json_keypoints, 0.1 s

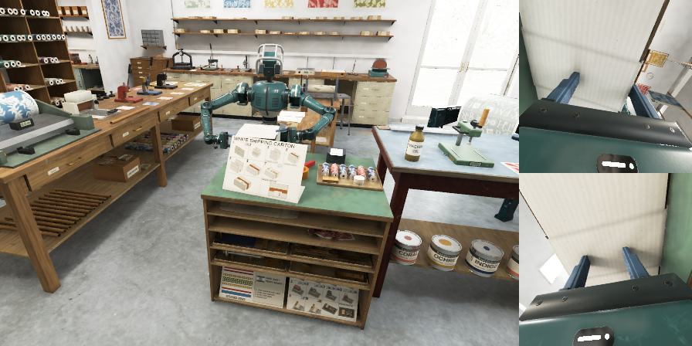R 506 -137 100, -1 100 0, -1 0 -100, 60. L 504 146 145, 2 -98 -18, 0 -18 98, 89. Base. Camera 2348 366 786, -88 -17 -44, -19 98 1
{"right": {"points": [507.8, -257.2, 100.1, 506.7, -137.0, 139.4, 506.2, -137.3, 59.9]}, "left": {"points": [501.1, 264.3, 166.3, 503.8, 136.5, 198.9, 504.3, 155.8, 91.4]}, "base": [0.0, 0.0, 0.000]}

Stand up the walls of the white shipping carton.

{"right": {"points": [508.5, -252.9, 109.5, 506.7, -133.0, 149.3, 507.6, -132.9, 69.8]}, "left": {"points": [501.1, 259.4, 172.8, 502.8, 131.7, 204.8, 504.3, 150.8, 98.5]}, "base": [0.0, -0.1, 0.000]}
